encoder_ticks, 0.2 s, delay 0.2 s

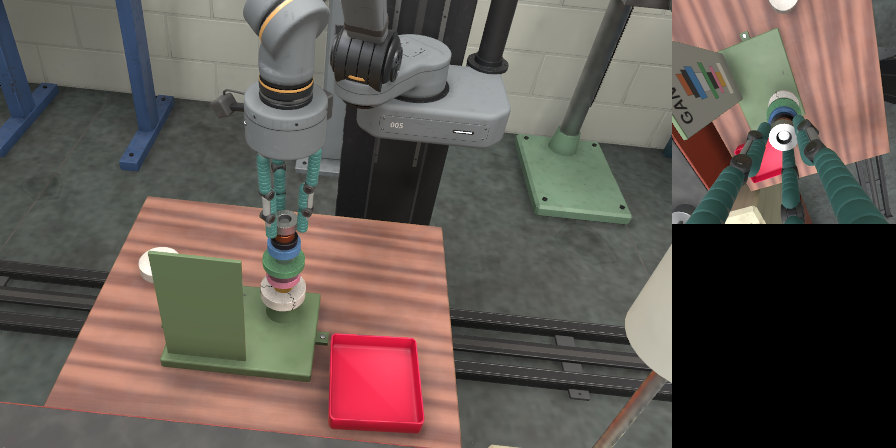R joints 39 -23 19 92 -23 82 -152, 527 -194 944, 0 1 -100, -92 -39 0, 36. Torso joints 654. Base. Camera 1136 -118 1499, -74 0 -67, -7 99 8
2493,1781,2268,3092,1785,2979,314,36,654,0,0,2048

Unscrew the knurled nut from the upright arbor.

2465,1817,2267,3098,1783,2974,527,48,655,0,0,2048
